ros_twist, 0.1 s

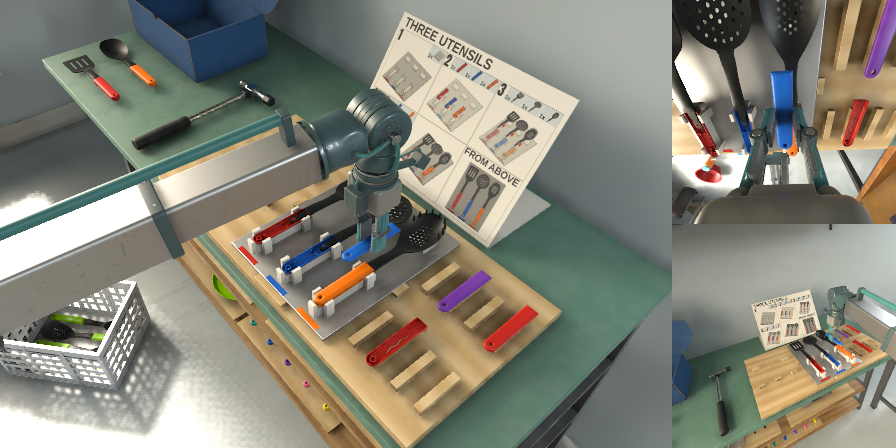R 874 -151 109, 1 0 -100, 0 -100 0, 22. Base. Camera 433 -600 776, 44 54 -71, 77 -63 0

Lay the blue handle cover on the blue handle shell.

twist: {linear: {x: -0.140, y: 0.148, z: -0.018}, angular: {x: 0.00, y: 0.00, z: 0.00}}
gripper: {position: 0.000}
cmd_vel: {linear: {x: 0.000, y: 0.000}, angular: {z: 0.00}}
